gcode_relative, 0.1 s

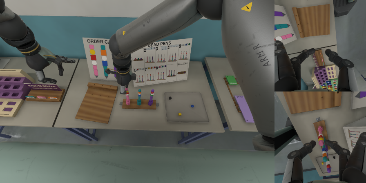R 481 81 197, -1 1 -100, 98 -18 -1, 24, tips 0 -21 145, 23 102 129, 0 20 147, -23 103 129. L 446 377 334, 0 -1 -100, -95 30 0, 27, tips 0 23 144, 23 -100 131, 0 -22 146, -23 -102 129. Base. Head 2 59. Camera 123 6 761, 52 2 -86, 4 -100 0

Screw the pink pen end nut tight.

T1 G91 G1 X1.0 Y-1.0 Z0.0 A0.0 B0.0 C0.0 S14.8
T1 M100 (thumb) 0.0 1.0 0.0
T1 M100 (middle) 0.0 -1.0 0.0
T2 G91 G1 X0.0 Y0.0 Z0.0 A0.0 B0.0 C0.0 S27.3
